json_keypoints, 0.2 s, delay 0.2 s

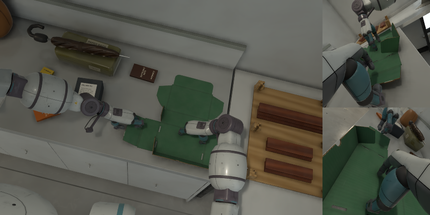R 520 -461 22, 1 0 -100, 30 95 0, 53, tips 22 8 153, 22 110 154, 8 54 93. L 535 -170 41, 2 -27 -96, -8 96 -27, 28, tips 24 -25 134, 25 -92 135, 9 -54 93. Base. Camera 32 -230 1342, 43 -5 -90, 7 -99 9
{"right": {"points": [519.6, -461.0, 142.3, 509.3, -496.1, 22.4, 531.4, -426.6, 22.3], "thumb": [22.1, 8.3, 153.3], "index": [21.5, 109.5, 154.3], "middle": [8.5, 54.0, 92.6]}, "left": {"points": [533.0, -137.2, 156.8, 533.1, -146.9, 34.8, 537.0, -193.1, 48.0], "thumb": [24.2, -24.8, 133.6], "index": [25.0, -92.3, 134.6], "middle": [8.7, -54.3, 93.2]}, "base": [0.0, 0.0, 0.000]}

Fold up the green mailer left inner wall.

{"right": {"points": [518.8, -461.9, 126.4, 506.9, -501.3, 7.0, 530.2, -425.6, 5.9], "thumb": [19.5, 3.0, 152.4], "index": [23.2, 109.5, 155.2], "middle": [8.5, 54.0, 92.7]}, "left": {"points": [535.3, -118.3, 131.3, 535.9, -136.0, 10.1, 540.1, -181.9, 26.8], "thumb": [24.4, -24.3, 133.7], "index": [25.0, -91.8, 135.0], "middle": [8.8, -53.9, 92.8]}, "base": [0.0, -0.2, 0.000]}
